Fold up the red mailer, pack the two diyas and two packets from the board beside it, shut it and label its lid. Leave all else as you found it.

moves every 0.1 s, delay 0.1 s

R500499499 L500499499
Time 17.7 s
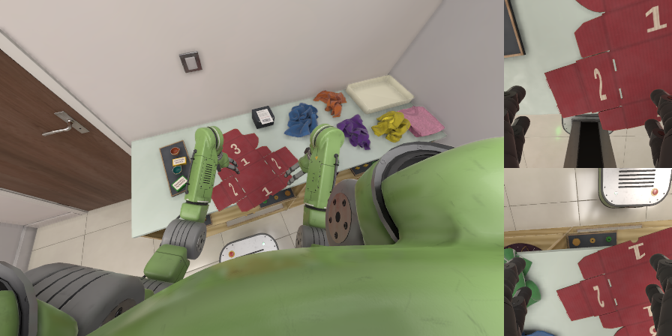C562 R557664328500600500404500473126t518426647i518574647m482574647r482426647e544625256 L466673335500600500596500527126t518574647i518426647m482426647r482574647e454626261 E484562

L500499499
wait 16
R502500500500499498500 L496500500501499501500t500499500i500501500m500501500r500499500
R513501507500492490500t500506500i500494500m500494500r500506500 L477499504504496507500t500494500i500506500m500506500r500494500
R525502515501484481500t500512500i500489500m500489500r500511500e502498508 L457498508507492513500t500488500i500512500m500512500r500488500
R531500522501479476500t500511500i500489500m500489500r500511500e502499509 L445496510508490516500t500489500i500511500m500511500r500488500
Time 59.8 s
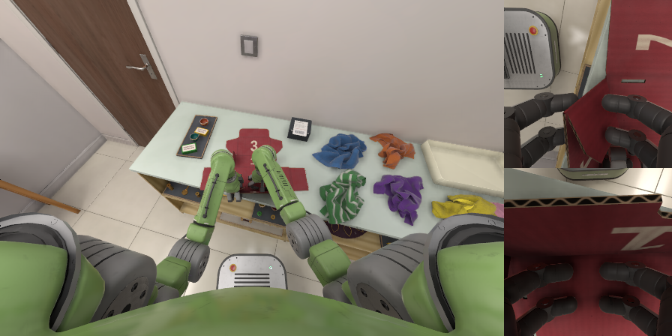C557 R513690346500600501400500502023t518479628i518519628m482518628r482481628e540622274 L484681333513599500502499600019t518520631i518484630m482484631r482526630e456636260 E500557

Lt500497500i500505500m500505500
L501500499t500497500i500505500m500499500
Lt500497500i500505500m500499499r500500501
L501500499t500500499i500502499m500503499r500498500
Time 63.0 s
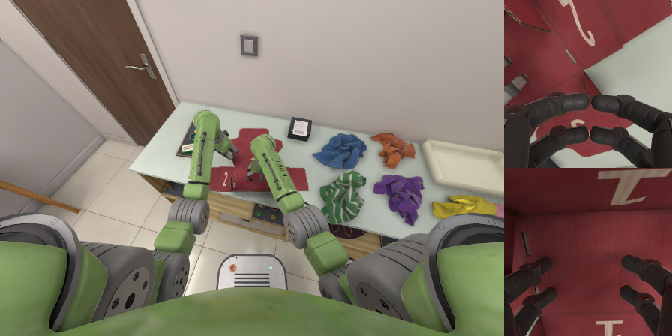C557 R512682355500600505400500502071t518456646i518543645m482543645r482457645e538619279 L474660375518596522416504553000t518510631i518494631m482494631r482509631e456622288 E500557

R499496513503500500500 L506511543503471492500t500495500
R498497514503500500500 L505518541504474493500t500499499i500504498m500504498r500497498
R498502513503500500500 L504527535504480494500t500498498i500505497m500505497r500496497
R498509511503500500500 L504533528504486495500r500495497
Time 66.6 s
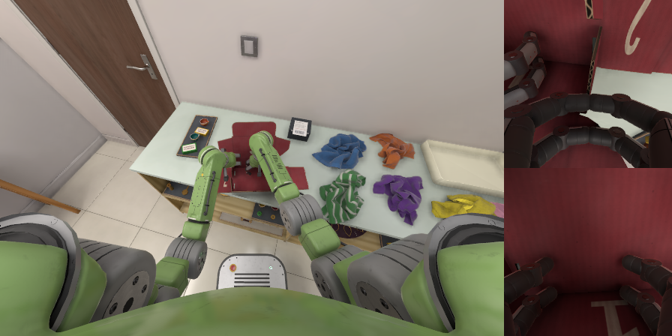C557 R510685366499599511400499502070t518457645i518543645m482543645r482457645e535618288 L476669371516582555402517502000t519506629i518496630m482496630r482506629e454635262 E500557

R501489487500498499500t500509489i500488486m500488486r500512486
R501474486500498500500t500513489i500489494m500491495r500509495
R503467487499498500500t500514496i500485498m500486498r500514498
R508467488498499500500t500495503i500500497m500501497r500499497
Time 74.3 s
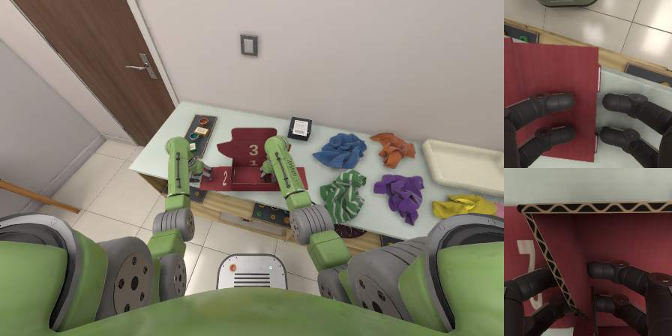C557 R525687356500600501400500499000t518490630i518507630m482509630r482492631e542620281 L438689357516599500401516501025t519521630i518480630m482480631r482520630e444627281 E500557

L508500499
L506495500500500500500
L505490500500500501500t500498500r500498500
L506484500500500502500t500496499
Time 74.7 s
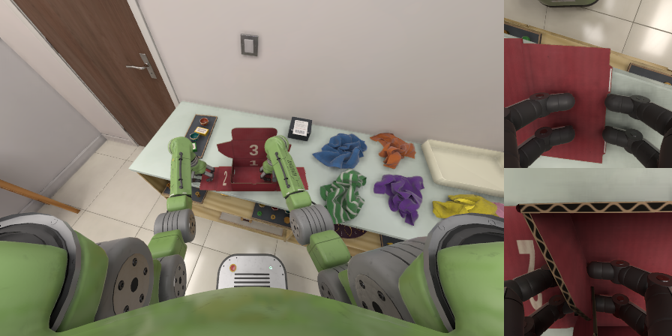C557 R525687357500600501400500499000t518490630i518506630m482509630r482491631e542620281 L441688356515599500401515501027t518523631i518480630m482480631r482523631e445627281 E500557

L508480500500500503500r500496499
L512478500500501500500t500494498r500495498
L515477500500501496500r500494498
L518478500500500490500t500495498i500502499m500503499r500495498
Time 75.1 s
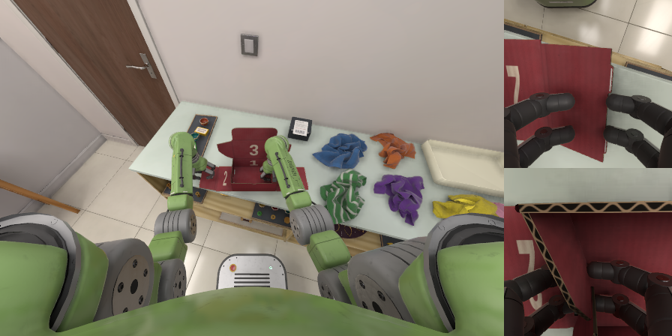C557 R525687356500600501400500499000t518490630i518507630m482509630r482491631e542620281 L443681356512599500401512501028t518524632i518480630m482480631r482524632e447625280 E500557

L520480500499500485500t500494497i500506498m500506498r500492497
L521484500499500481500r500494498
L522488500499500480500r500495498
L522491500500500482500t500497500i500502499m500502499r500496499
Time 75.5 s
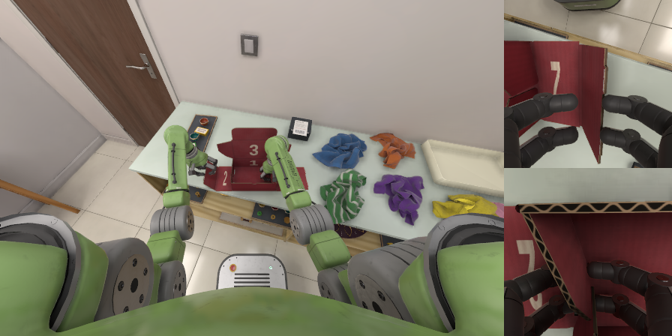C557 R525687357500600501400500499000t518490630i518507630m482509630r482492631e542620281 L450672356529596500404529501019t518519629i518484629m482484629r482519629e445621282 E500557

L520493500500500485500t500499501i500499500m500499500r500498501
L516500500t500501501r500500501
L511508500500500499500t500501502i500497502m500497502r500502502
L505514499500500506500r500503503
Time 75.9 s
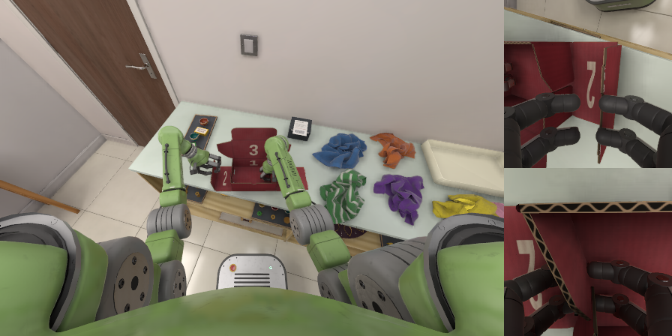C557 R525687357500600501400500499000t518490630i518507630m482509630r482492631e542620281 L458669356547588500412547501016t518517628i518485629m482485629r482516628e444620282 E500557

L499518499500500510500t500500504i500501502m500501502r500501504
L494516500500500512500t500499500i500503499m500503499r500498500
L491513500500500512500t500497499i500505498m500505498r500495498
L490511500500500512500t500496498i500505497m500505497r500494497
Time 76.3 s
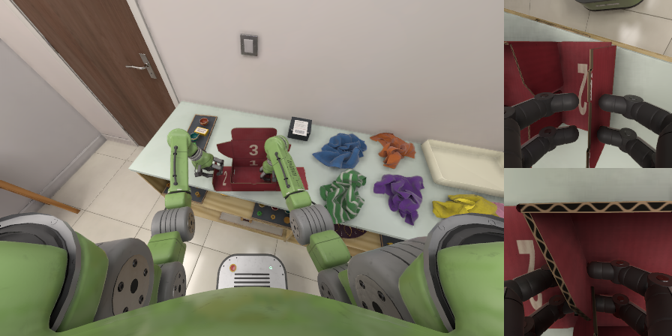C557 R525687356500600501400500499000t518490630i518507630m482509630r482492631e542620281 L458675356537593500407537501016t518516631i518484630m482484630r482517631e446622281 E500557

L491510500500500511500i500505498m500505498r500495498
L495505500501500507500t500497499i500504499m500504499r500495499
L498502500t500497499i500504499m500504499r500495499
L499501500500500501500t500501502i500496503m500496503r500503503
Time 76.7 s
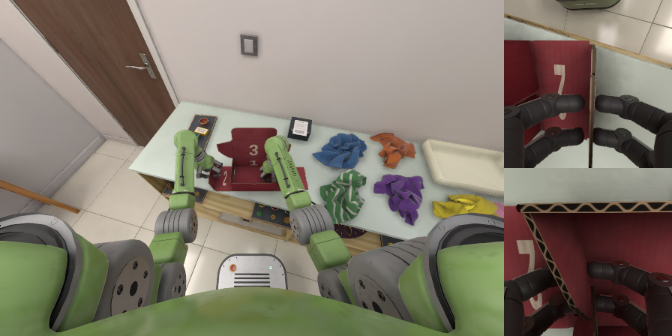C557 R525687356500600501400500499000t518490630i518507630m482509630r482492631e542620281 L454678356523597500403523501007t518513629i518490628m482490628r482511628e448624280 E500557

L500500500t500500502i500499503m500499503
Lt500497502i500502503m500502503
Lt500500501
Li500505500m500505500
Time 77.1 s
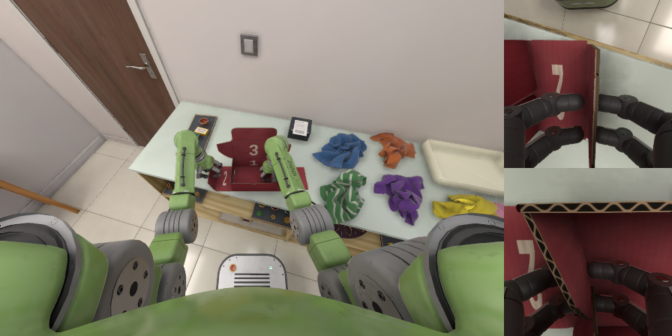C557 R525687356500600501400500499000t518490630i518507630m482509630r482492631e542620281 L454679356522597500403522501006t518512631i518490630m482489631r482514630e448624280 E500557

Lt500499499i500501499m500501499r500499499
Lt500493496i500508494m500508494r500491495
Lt500487492i500514489m500514489r500483490
Lt500486490i500518486m500518486r500480487
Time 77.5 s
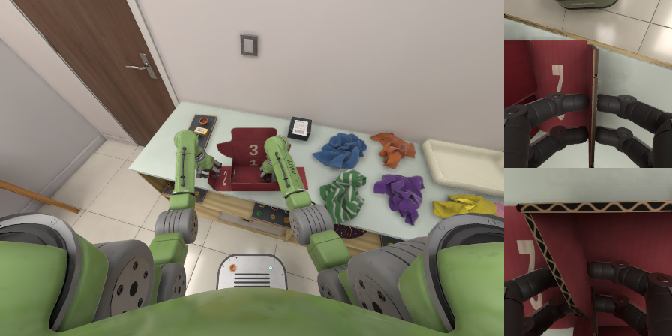C557 R525687356500600501400500499000t518490630i518507630m482509630r482492631e542620281 L454679356522597500403522501000t518510630i518494629m482494629r482512629e448624280 E500557

Lt500487492i500517488m500517488r500483489
hold
hold
L504490500500500507500
L509481500500500515500
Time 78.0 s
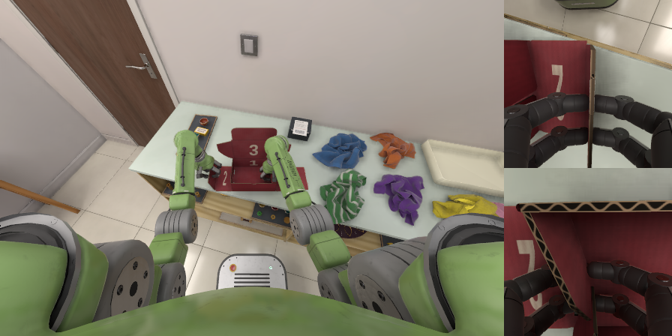C557 R525687356500600501400500499000t518490630i518507630m482509630r482492631e542620281 L454678356522598500402522501000t518509629i518494629m482495629r482510628e448624280 E500557

L513477500500501519500
L515479500500501519500
L517480500500500518500
L519482500500500518500
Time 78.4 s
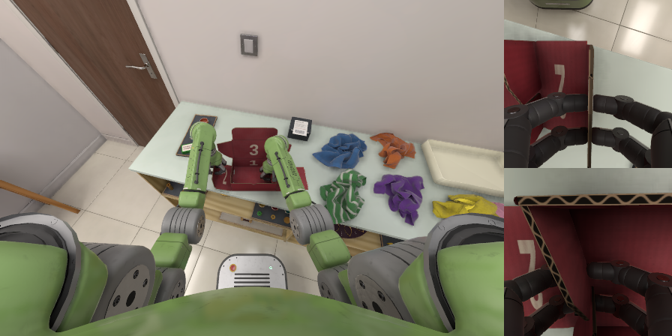C557 R525687356500600501400500499000t518490630i518506629m482509630r482492631e542620281 L458670356496600500400496501000t518509630i518494629m482495629r482510629e453621281 E500557

L521484500500500518500
L524485500501501518500
L526485500501501518500
L526488500500500516500t501490494i500514491m500514491r500487492
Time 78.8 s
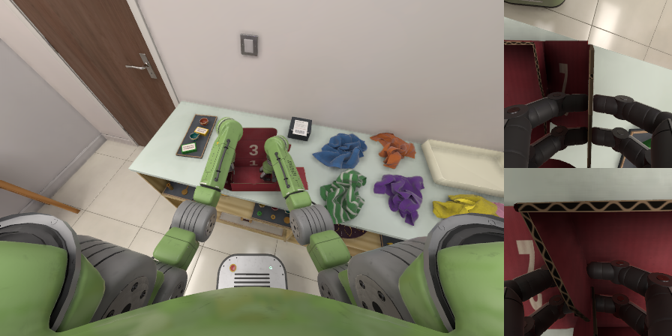C557 R525688356500600501400500499000t518490630i518506630m482509630r482492631e542620281 L466663356471596501404471501000t518509630i518494629m482495629r482510629e462617283 E500557

L516492500500500508500t500497498i500505497m500505497r500495497
L504495500500500500500t500501500i500499500m500499500r500501500
L496496499500500495500t500502500
L492496499501500493500t500502500i500498500m500498500r500502500
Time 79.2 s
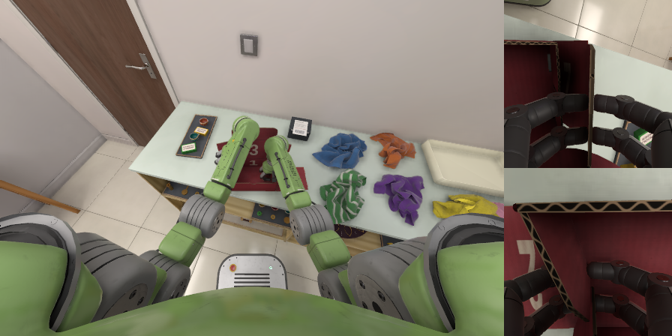C557 R525687356500600501400500499000t518490630i518506630m482509630r482492631e542620281 L471660356462592500408462501000t518510630i518494629m482494629r482510629e467614285 E500557

L487496500501501489500t500502500i500498500m500498500r500502500
L481495500502501485500t500505500i500493500m500493500r500506500
L476494500503501482500t500509501i500488501m500488501r500510501
L471494500503500481500m500489501r500509501
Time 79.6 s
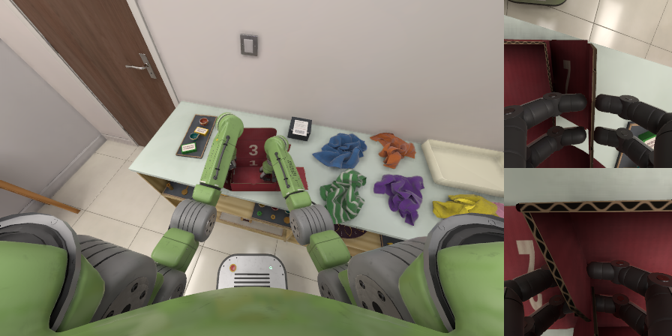C557 R525688356500600501400500499000t518490630i518506630m482509630r482492631e542620281 L466658356478598503402478501009t518514630i518489629m482489629r482515629e462615282 E500557

L465496500503500483500i500493501
L462499500503500486500r500502500
L459503500502500489500m500498500r500499500
L458504500502500490500i500499500
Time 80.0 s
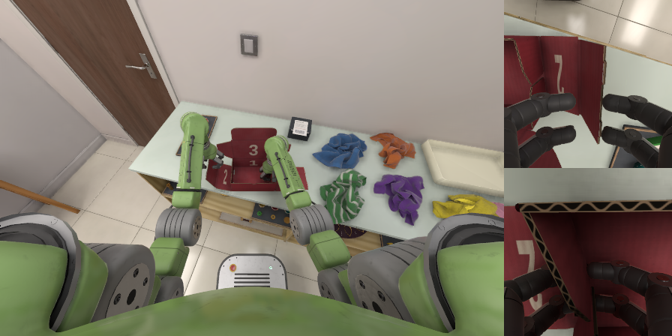C557 R525688356500600501400500499000t518490630i518506630m482509630r482492631e542620281 L452657356502600507400501501024t518521631i518480630m482480631r482522630e452616278 E500557

L457505500502500491500
L460504500503500493500
L474502500502500496500
hold
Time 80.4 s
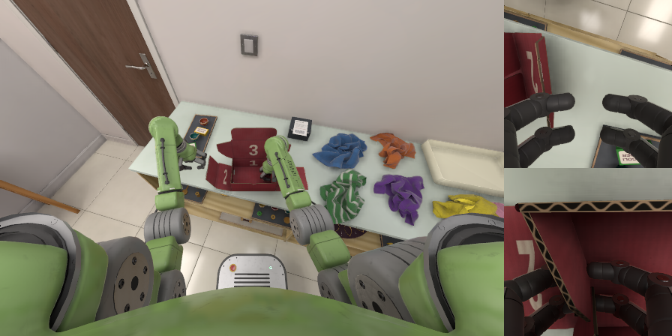C557 R525688356500600501400500499000t518490630i518506630m482509630r482492631e542620281 L436659357514599510401514501025t518521631i518480631m482479630r482521630e445617278 E500557

hold
hold
hold
L496517501500500498500
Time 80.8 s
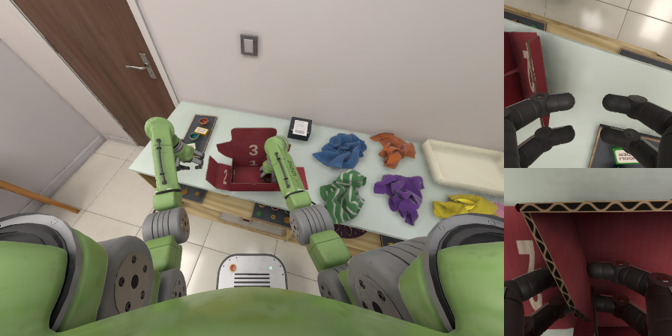C557 R525688356500600501400500499000t518490630i518506630m482509630r482492631e542620281 L435659357514598511401514501025t518521631i518480631m482479630r482520630e443618278 E500557

L493535501500500496500
L492543501500500495500
L495539502500500495500
L504530501500500494500
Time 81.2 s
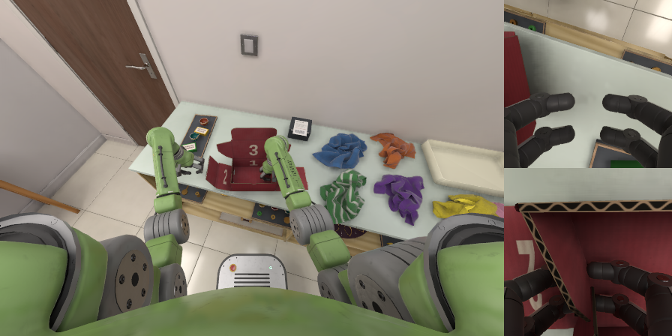C557 R525688356500600501400500499000t518490630i518506630m482509630r482492631e542620281 L433672357520598510402519502025t518521631i518480631m482479630r482520630e442622278 E500557

L514519500500499493500
L520506500501499493500
L522496499501500495500
L525487499500500497500
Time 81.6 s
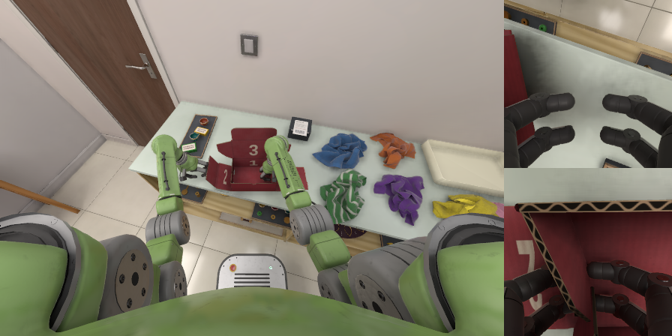C557 R525688356500600501400500499000t518490630i518506630m482509630r482492631e542620281 L439678357529595510404529501025t518521631i518480631m482479630r482520630e442624277 E500557

L528483499500500498500
L530482499
L532483499
L534485498
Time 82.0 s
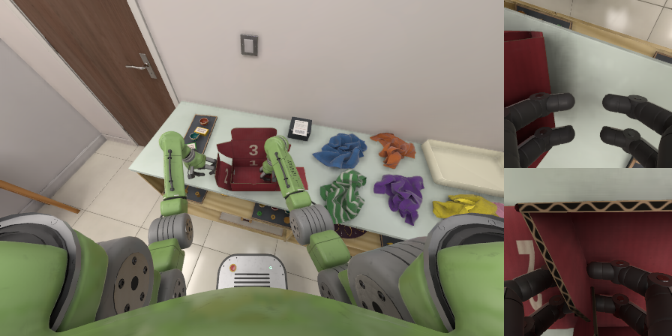C557 R525688356500600501400500499000t518490630i518506630m482509630r482492631e542620281 L450672357530595511405530501025t518521631i518480631m482479630r482520630e445623276 E500557

L535487498
L536490498
L536493499500500501500
R500505497 L533498499501500500500
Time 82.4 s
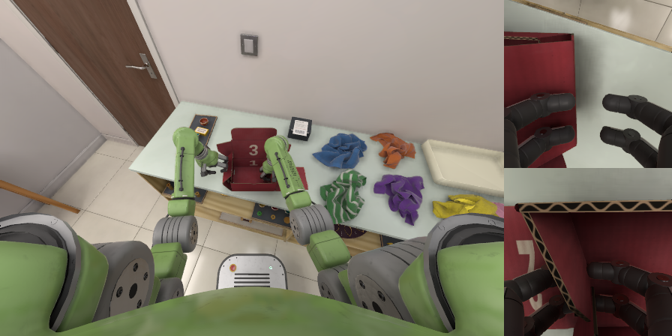C557 R525688356500600501400500499000t518490630i518506630m482509630r482492631e542620281 L465667356530595511405530501024t518521631i518481630m482479630r482520630e449622274 E500557

R500502497 L529501499503500499500i500498501
R500500497 L524505499505499497500
R499498497 L519509499506498496500i500497502
R499498497m500489493r500513492 L513512499507497499500i500497502
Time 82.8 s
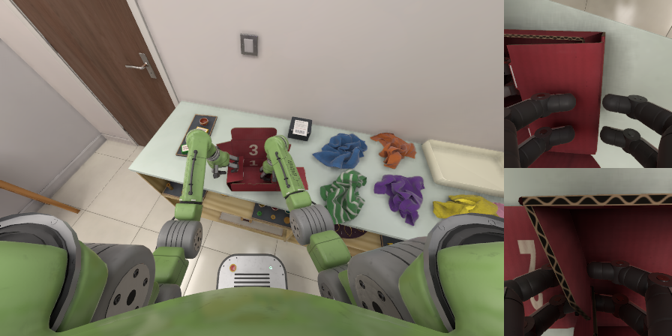C557 R525687356500600501400500499000t518490630i518506630m482509631r482492632e542620280 L476667356532594515405532502024t518521631i518481629m482479630r482520630e452623271 E500557

L507513499509497503500
L503513499510497509500i500498502
L501513500511497513500
L501513500512498514500i500499502
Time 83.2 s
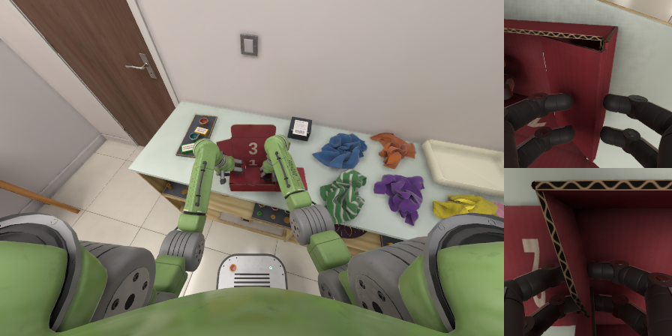C557 R525686356500600500400500499000t518490630i518506630m482509630r482492632e542620280 L479672357525593528403525501027t518521631i518478631m482479630r482520630e453627265 E500557

L500513500514498514500t501499499
L499513501516498513500i500501501
L499515502517498512500i500502500
L499516502517497510500i500503499
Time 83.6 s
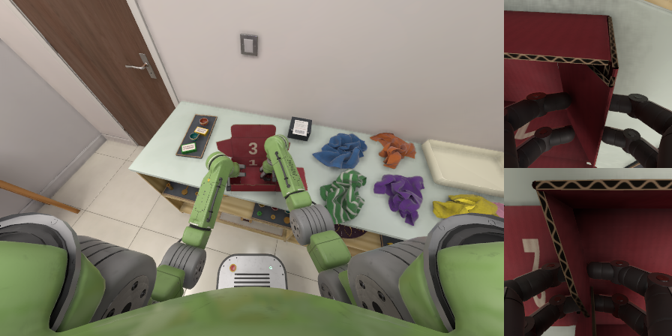C557 R525686356500600500400500499000t518491630i518506630m482509630r482492632e542620280 L478677358507589546400507501028t519521630i518477632m482479630r482520630e454631256 E500557

L499516502516497509500t500501500i500502499m500503500
L498512500511498506500m500505500
L497507499i500502499
R500501499 L496503499i500502499m500505500
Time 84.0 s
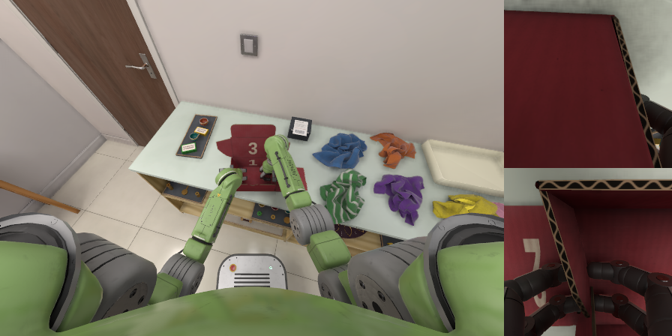C557 R525686356500600500400500499000t518491630i518506630m482509630r482492632e542620280 L478681359497579561400497498030t519522630i518476632m482482631r482521630e453635249 E500557

L496503499m500505500
L496503499i500501499m500505500
L495503499t499497499i500505498m500504498r500495498
Lt499491496i500514493m500512493r500487494
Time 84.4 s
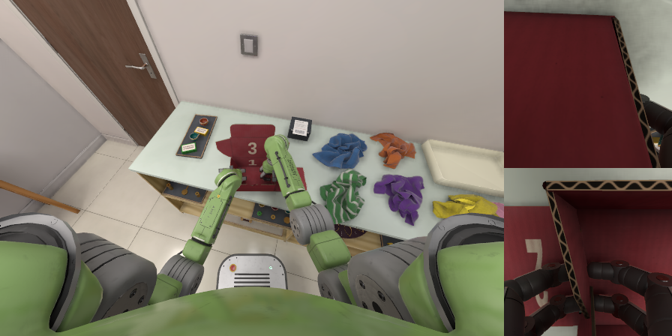C557 R525686356500600500400500499000t518491630i518506630m482509630r482492631e542619280 L478681359497579562400497498029t519522630i518477631m482485631r482521630e452635248 E500557

L495502499t500486493i500521489m500520487r500480489
Lt500487493i500521488m500521485r500479488e499511499
L499500499t500490495i500516492m500519487r500483491
Lt500494498i500508497m500515490r500487494
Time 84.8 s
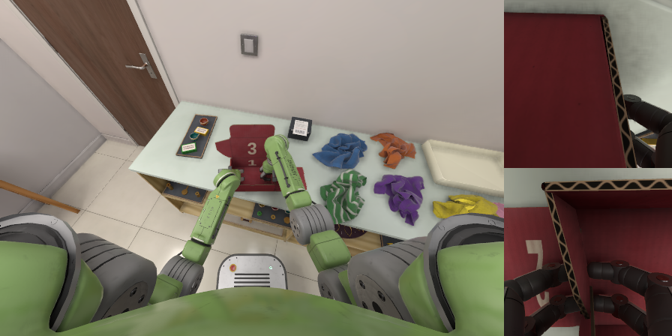C557 R525686356500600500400500499000t518491630i518506630m482508630r482492631e542619280 L476682359496579561400497498010t518514627i518488626m482491628r482514627e453636248 E500557

Lt500493497i500507498m500515490r500485493
Lt500495497i500505498m500513491r500487494
L500504499t500496498i500502500m500511493r500490495
L499508499t500498498i500500501m500509494r500492496
L498512499t500499499i500498501m500508495r500493497
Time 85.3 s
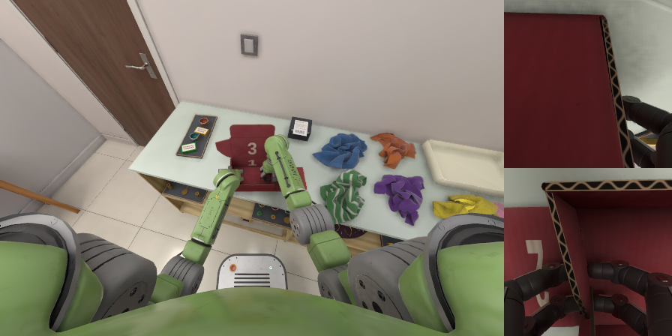C557 R525686356500600500400500499000t518491630i518506630m482508630r482492631e542620280 L476682359496579562400497498008t518514627i518489626m482491628r482514627e452637248 E500557

L497516498i500498502m500507496r500495498
Rt500505497r500513491 L496519498t500500501i500501499m500506497
L495522498i500501499m500504498r500496499
L495522498t500499500m500501500r500499500
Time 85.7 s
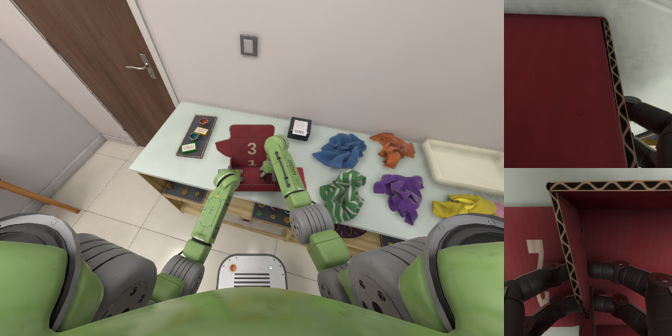C557 R525687356500600500400500499000t518491630i518506630m482508630r482492631e541620282 L475683360496579561400496498010t518514627i518488627m482492627r482513627e452637250 E500557

L495521498t500500499i500499500m500499500r500501500
Lt500501499i500498501m500498501r500501500
Lt500502500i500497501m500497501r500502500
Lt500501500r500501500
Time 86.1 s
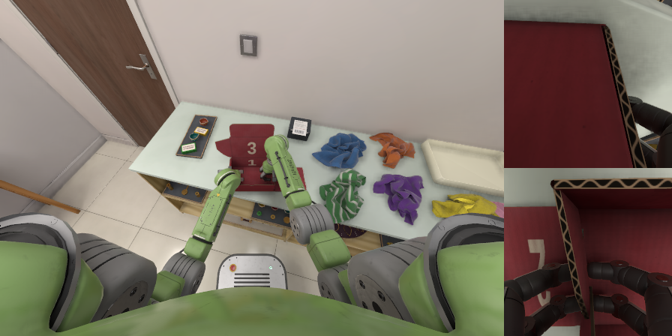C557 R525686356500600500400500499000t518491630i518506630m482508630r482492631e541620282 L475685360494581559400495497011t518515627i518488627m482490627r482515627e452637251 E500557

Lt500501500
Lm500499500
hold
L495517499
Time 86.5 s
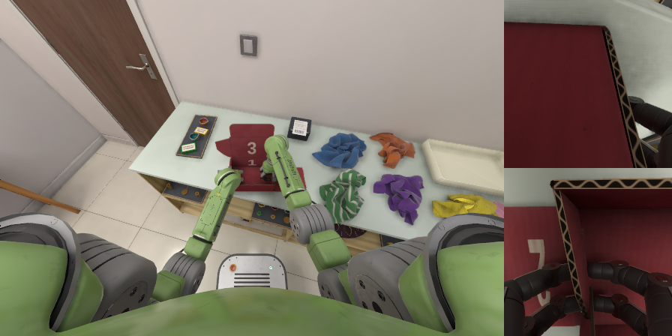C557 R525686356500600500400500499000t518491630i518506630m482508630r482492631e541620282 L475685360494581558400495497014t518516627i518486627m482489628r482516627e452637251 E500557

Lm500499500
Lt500501501i500498501m500496501r500501501
hold
hold
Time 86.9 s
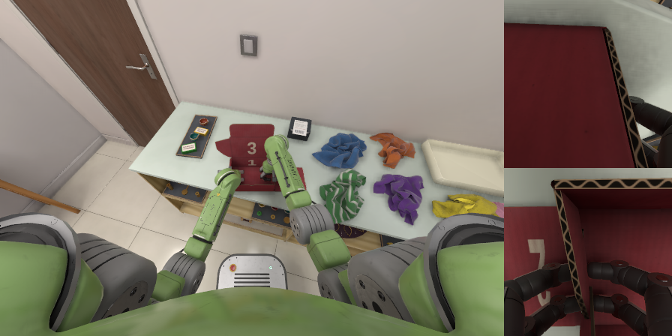C557 R525686356500600500400500499000t518491630i518506630m482508630r482492631e541620282 L475685360494581558400495497016t518517627i518485628m482486628r482516628e452637251 E500557

Rt500503499i500495498m500495497r500507496 L495511500t500496503i500502503m500502502r500498503
Rt500499500i500499500m500499500r500501500 L495506499
R499498500500500500500i500501500m500501500r500499500 L496500500t500496502i500503502r500497502
R500493500501501500500t500498500i500502500m500502500r500498500 L497497500505502498500t500501501i500505501m500504501r500496501
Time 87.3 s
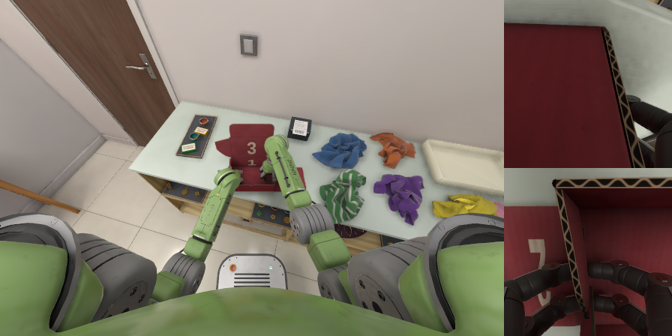C557 R525686356500600500400500499000t518490630i518506630m482509630r482493631e541619281 L475685359494581558400495497012t518514630i518486631m482487630r482515631e453637250 E500557

R502481499503501501500t500498500i500503500m500502500r500497500 L498496499i500505500m500504500r500495500
R505468497504501503500t500497500i500503500m500503500r500497500 L499497498504502499500i500505500m500505501r500500499
R509462495505501503500t500492500i500510500m500508500r500490499 Li500501499m500502500
R513463496504502503500t500492500i500511500m500509500r500490499 Lt500494497i500508495m500508495r500491495
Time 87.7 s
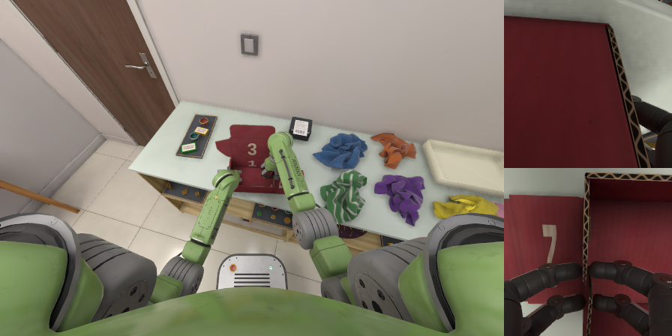C557 R526677355497600504400497500006t518487630i518509630m482512630r482489631e543618277 L475683358496579561400496499009t518516631i518491631m482490631r482514631e452637247 E500557

R525472497503502504500 Lt500488493i500515489m500515489r500482489
R538482499501501505500r500496500 Lt500485491i500520486m500520485r500477485
R550492498499500505500 Lr500478486
R556497498498500505500i500501500 L500500500
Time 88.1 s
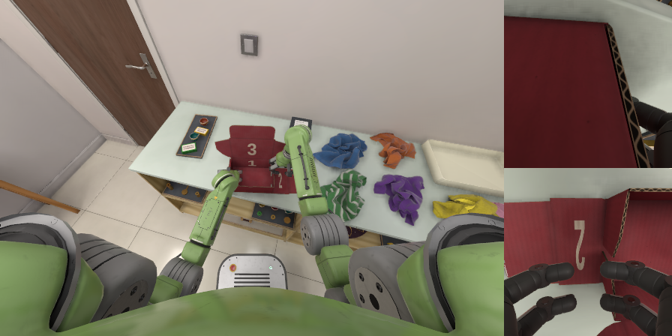C557 R538667354491599508400491502023t518480630i518519630m482520630r482480630e548616273 L475683359497579561400497499004t518513630i518492629m482492630r482512630e452637247 E500557

R555503498498500504500
R550508499498500504500
R538518498497499502500
R528528499497499501500
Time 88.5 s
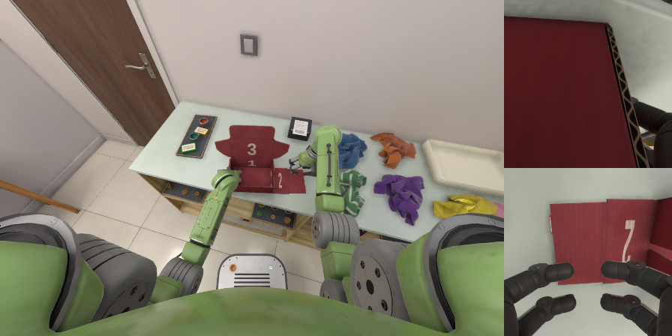C557 R559669354484599505401484502024t518480630i518520630m482520630r482480630e555615275 L475683359497579561400497499004t518513630i518492629m482491630r482512630e452637247 E500557

R519536499497500500500
R514537499497500499500
R507525499
hold
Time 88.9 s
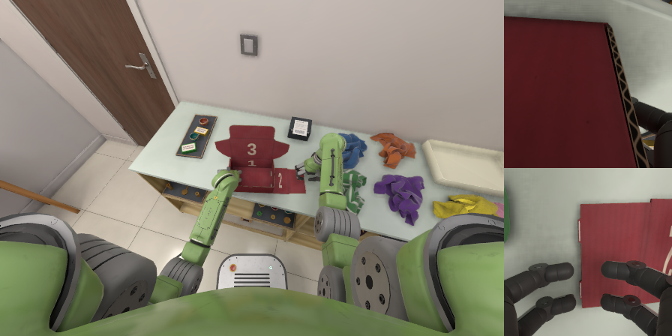C557 R567683353484599500401484502024t518480630i518520630m482520630r482480630e558619278 L475684358497579561400497499004t518513630i518492629m482491630r482512630e452637247 E500557

hold
hold
hold
hold
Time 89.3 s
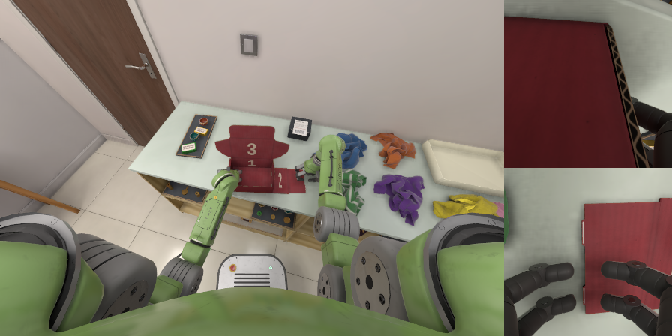C557 R567684353485599500401485502024t518480630i518520630m482520630r482480630e558620278 L475684359497579561400497499004t518513630i518492629m482491630r482512630e452637247 E500557

L499500499
R500499498
hold
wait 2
R499505496500501500500
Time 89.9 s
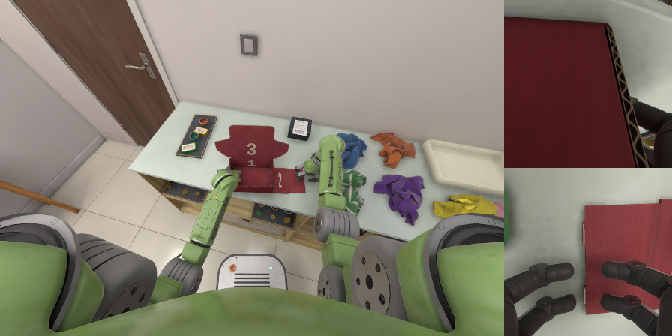C557 R567684353485599500401485502024t518480630i518520630m482520630r482480630e558620278 L474684358497579561400497499004t518513630i518492629m482491630r482512630e452637247 E500557

R498510493500502500500
R498513490500502500500
R498512491500502500500
R496507494
